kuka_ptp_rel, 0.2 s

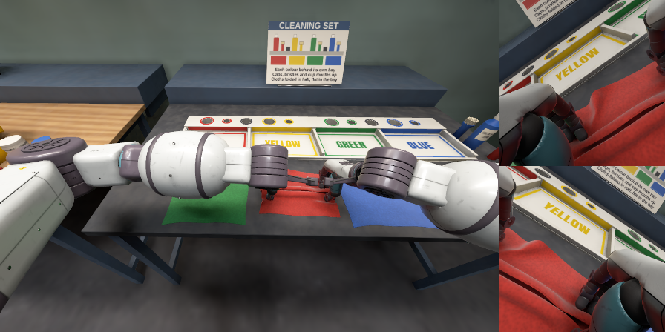R joints 83 69 -64 136 38 -78 71, 594 -256 20, 1 0 -100, 100 -7 1, 28, tips 22 36 152, 30 85 154, 6 85 153. L joints 105 28 -88 125 37 -94 90, 604 -68 19, 0 0 -100, -100 8 0, 44, tips 22 -30 152, 30 -88 153, 6 -100 153. Torso joints 351. Base. Head 0 46. Camera 240 0 502, 70 0 -72, 0 -100 0

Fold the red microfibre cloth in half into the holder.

R: PTP_REL {A1 0.00, A2 0.02, A3 0.00, A4 0.07, A5 -0.02, A6 -0.04, A7 0.03}
R: GRIP(31.0)
R: SET_middle({middle_x 0.0, middle_y -1.0, middle_z 0.1})
L: PTP_REL {A1 0.00, A2 0.01, A3 0.01, A4 0.07, A5 -0.01, A6 -0.04, A7 0.02}
L: GRIP(39.7)
L: SET_thumb({thumb_x -0.4, thumb_y 4.2, thumb_z 1.1})
L: SET_index({index_x 0.0, index_y -0.2, index_z 1.0})
L: SET_middle({middle_x 0.0, middle_y 2.1, middle_z 0.4})
